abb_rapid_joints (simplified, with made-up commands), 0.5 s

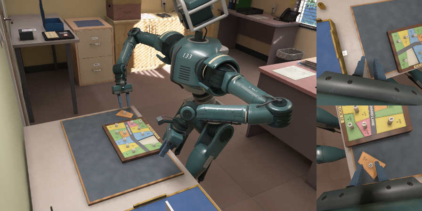R joints 93 78 -122 126 -90 51 -47, 315 -249 74, 0 37 -93, 100 -1 -1, 34. L joints 98 93 -110 136 -108 58 20, 360 306 157, 38 -20 -90, -46 -89 0, 24. Torso joints 370. Base. Camera 787 1065 838, -41 -78 -48, -89 45 4
T_ROB_R: MoveAbsJ [92.8,78.0,-121.7,126.3,-90.1,50.7,-47.1], v10, fine, tool0;
T_ROB_R: g_MoveTo 33.6;
T_ROB_L: MoveAbsJ [97.6,92.7,-110.1,136.2,-107.6,57.6,19.9], v10, fine, tool0;
T_ROB_L: g_MoveTo 23.7;
Set_torso [370.0];
Set_base [0.0,0.0,0.0];

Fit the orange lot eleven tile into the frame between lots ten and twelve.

T_ROB_R: MoveAbsJ [91.3,77.9,-122.2,124.7,-90.5,49.3,-49.4], v30, fine, tool0;
Set_base [-0.2,0.2,0.0];
